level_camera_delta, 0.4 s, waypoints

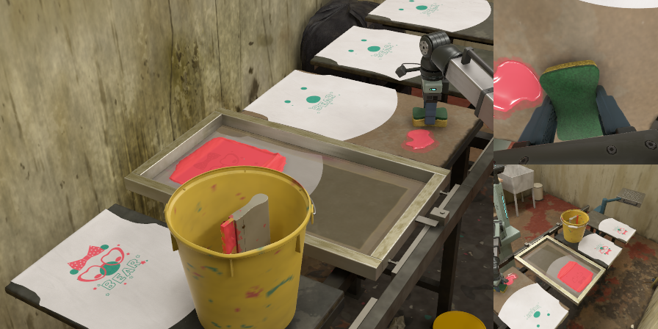R 461 1068 1870, 0 100 0, 14 0 99, 51. Camera 1091, -3 54 84, 100 6 0

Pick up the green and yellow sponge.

R497486492500506500497
